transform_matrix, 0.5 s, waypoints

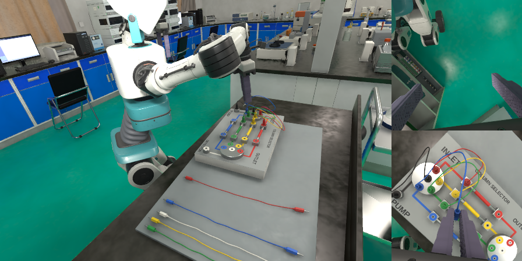R 412 -301 193, 15 -5 -99, -28 -96 1, 11. L 260 320 306, 0 0 -100, 0 100 0, 128. Base. Camera -91 -968 558, 31 79 -52, 91 -41 -8
right matrix: 0.949 -0.278 0.147 0.412 -0.274 -0.960 -0.052 -0.301 0.156 0.009 -0.988 0.193; gripper: 0.011
left matrix: -1.000 -0.002 0.000 0.260 -0.002 1.000 -0.001 0.320 0.000 -0.001 -1.000 0.306; gripper: 0.128
base: 0.000 0.000 0.000

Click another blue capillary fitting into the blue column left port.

right matrix: 0.589 -0.669 0.453 0.387 -0.523 -0.743 -0.418 -0.240 0.616 0.009 -0.788 0.182; gripper: 0.000
left matrix: -1.000 -0.002 0.001 0.260 -0.002 1.000 -0.001 0.320 -0.001 -0.001 -1.000 0.305
